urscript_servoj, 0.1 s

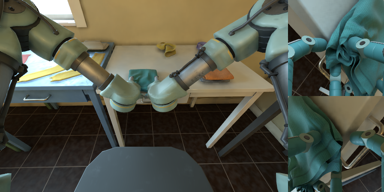R joints 121 10 -132 126 -163 85 108, 553 -58 805, 81 0 -58, -58 0 -81, 45, tips 0 -32 146, 26 15 146, -25 15 146. L joints 122 10 -133 126 -163 84 109, 553 56 806, 81 -1 -58, 58 0 81, 32, tips 0 27 144, 20 -11 143, -19 -12 143. Torso joints 142. Base. Head 0 43. Camera 108 0 1182, 73 0 -68, 0 -100 0
servoj([2.1176, 0.1816, -2.3053, 2.1954, -2.8404, 1.4807, 1.8866]) # right
rq_move(174) # right
set_thumb([0.000, -0.032, 0.146]) # right
set_index([0.026, 0.015, 0.146]) # right
set_middle([-0.025, 0.015, 0.146]) # right
servoj([2.1267, 0.1734, -2.3163, 2.1974, -2.8407, 1.4642, 1.9077]) # left
rq_move(198) # left
set_thumb([0.000, 0.027, 0.144]) # left
set_index([0.020, -0.011, 0.143]) # left
set_middle([-0.019, -0.012, 0.143]) # left
set_torso([0.142])
set_base([0.000, 0.000, 0.0000])
set_head([-0.0015, 0.7498])

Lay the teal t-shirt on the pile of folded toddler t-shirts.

servoj([2.1247, 0.1872, -2.2903, 2.1856, -2.8035, 1.4655, 1.8678]) # right
rq_move(185) # right
set_thumb([0.000, -0.029, 0.147]) # right
set_index([0.023, 0.013, 0.147]) # right
set_middle([-0.022, 0.013, 0.147]) # right
servoj([2.1337, 0.1748, -2.3045, 2.1869, -2.8087, 1.4566, 1.8946]) # left
rq_move(215) # left
set_thumb([0.000, 0.022, 0.144]) # left
set_index([0.014, -0.008, 0.142]) # left
set_middle([-0.016, -0.010, 0.143]) # left
set_head([-0.0015, 0.7510])
